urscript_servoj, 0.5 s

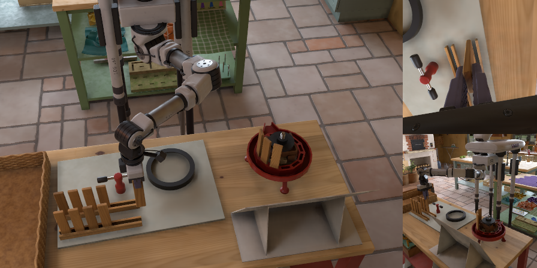R joints -33 105 88 85 76 93 -144, 798 -101 236, 1 0 -100, 100 3 1, 9. Torso joints 677. Base. Camera 1698 -50 1439, -66 11 -74, 16 99 0
servoj([-0.5815, 1.8345, 1.5417, 1.4833, 1.3190, 1.6190, -2.5176])
rq_move(234)
set_torso([0.677])
set_base([0.000, 0.000, 0.0000])

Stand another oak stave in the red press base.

servoj([-0.8920, 1.8806, 1.4485, 1.5651, 1.2697, 1.6867, -2.3074])
rq_move(255)
set_base([0.000, 0.000, -0.0001])
